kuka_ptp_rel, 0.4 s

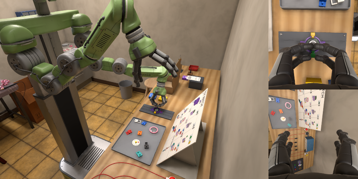R joints -9 56 61 18 127 142 129, 694 -93 486, 41 11 -90, 90 8 42, 126, tips 18 -74 147, 18 74 147, -18 74 147, -18 -74 147. L joints 19 18 52 19 61 -118 21, 578 275 42, -1 -37 -93, -100 1 1, 0, tips 18 7 130, 18 -6 130, -18 -13 130, -18 12 131. Torso joints 721. Base. Camera 866 -565 748, -41 74 -53, 89 46 -5

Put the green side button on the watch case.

L: PTP_REL {A1 0.08, A2 0.77, A3 -1.56, A4 -0.03, A5 -0.64, A6 1.25, A7 -0.58}
